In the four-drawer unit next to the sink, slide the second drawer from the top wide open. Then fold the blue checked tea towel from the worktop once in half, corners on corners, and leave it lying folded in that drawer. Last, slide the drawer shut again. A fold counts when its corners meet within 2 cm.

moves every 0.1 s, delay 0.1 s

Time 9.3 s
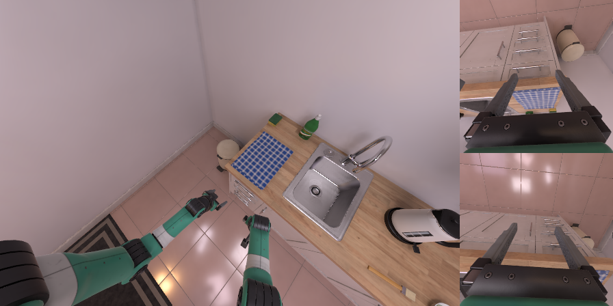C563 R528715255500600500427500569080e516611213 L488714292533588535427500568080e430631232

hold
R502499508504500499500 L500501498501502501500
R506497520510500497500 L499503494502505504495
R512494528515498495500 L499505489504508507500
R519491528517495494497 L498506485505511509500
R525488524516493492500 L499506483506514510500
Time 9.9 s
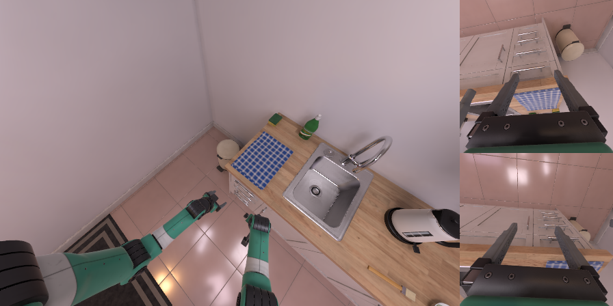C563 R530714261503599510427495568080e515614210 L487715290531588536431495572075e430631231

R528485520515491491496 L498505483507515511495
R528482518514491490500 L498504484508516511500
R528479515514491489500 L498503485509516511497
R528476512513492488500 L499503486509516510500
R528473509513492487497 L499502487510516510497
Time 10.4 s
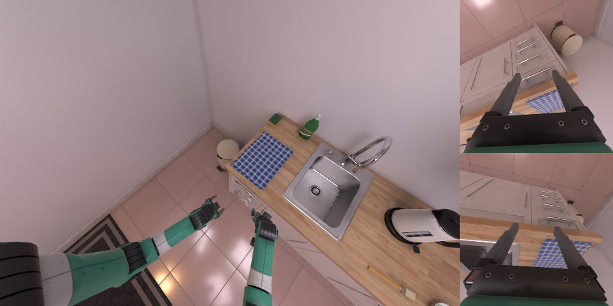C563 R541708268513594531418492557076e515621199 L487717284526588539449478583067e428631230

R528470506512492487500 L499501488510516509500
R527467504512492486500 L500499489510516509497
R526465501511493485500 L501498490511516508500
R525462499511493485497 L502497491511516508497
R524460496511494484500 L502496491511516508500
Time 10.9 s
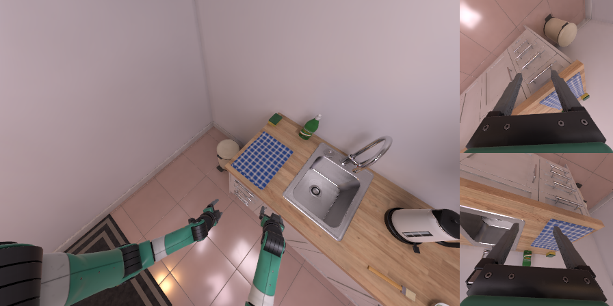C563 R551695270525584547412500547070e513626188 L487717279524586546473461588058e426631229

R524457494510494484500 L503495491511516507500
R522455491510495483500 L504494491512516506500
R521452489509495483497 L505494492512516506495
R519450486509496482500 L506493492513516505500
R518448484508496482500 L507492492513517505497
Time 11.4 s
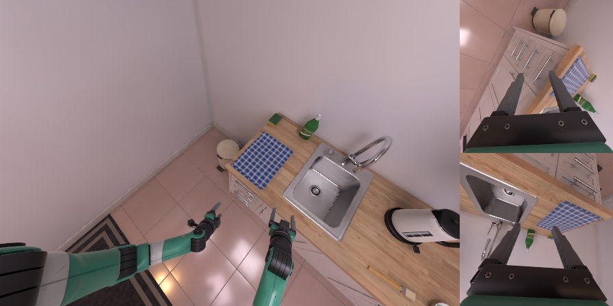C563 R560677267538570560410514541067e510630177 L488715276527580554496445584053e423631230

R517446481507497481500 L508491491513517504500
R515445479507497481497 L508490490512517504497
R513443476507498480500 L509490489512517503500
R511441474506499480500 L510489489513517503497
R510439472506499480500 L512488488513517502500
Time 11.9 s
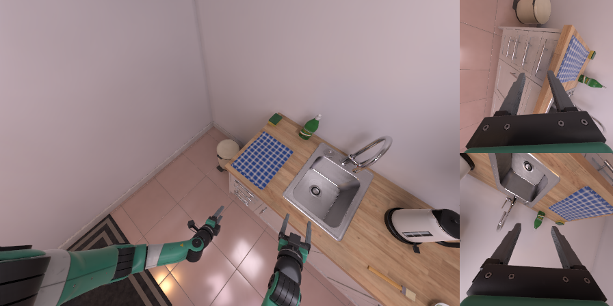C563 R566656259551552569414533539064e505631166 L491711272536572560518432571044e420631231

R508437470505500480497 L512487487513518501500
R505436467505500479500 L513487486513518500500
R502435465505501479500 L513487485513518500496
R501441467504502481500 L513488485512516500500
R500450472503502484500 L510489487510514500500
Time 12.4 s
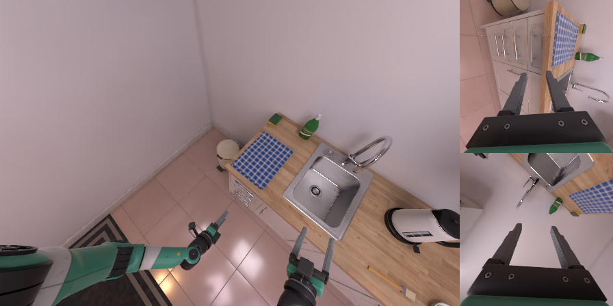C563 R569630246562532571426553541061e498631156 L496706267550561561534421551040e418630232

R500465480502501489500 L507492491
L504495495504505499500
R500492495 L502498498
L500500500501501500500
L500500500
